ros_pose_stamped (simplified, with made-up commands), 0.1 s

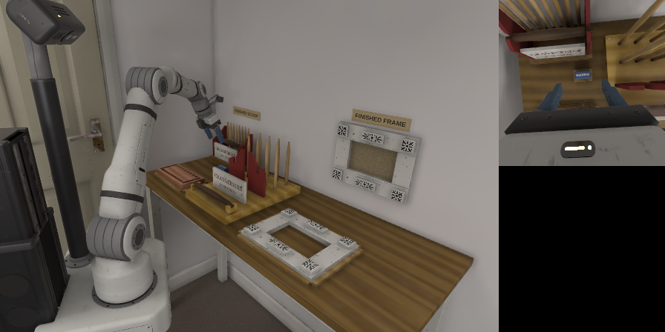R 412 557 183, 37 18 -91, 43 -90 0, 75. Base. Camera 184 -736 564, 26 89 -36, 96 -28 2
pose: {position: {x: 0.4122, y: 0.5575, z: 0.1834}, orientation: {x: -0.954, y: -0.213, z: -0.205, w: 0.047}}
gripper: {position: 0.0750}
base: {forward: 0.0000, left: 0.0000, turn_left: 0.000}

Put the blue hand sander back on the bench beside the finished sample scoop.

finished: true
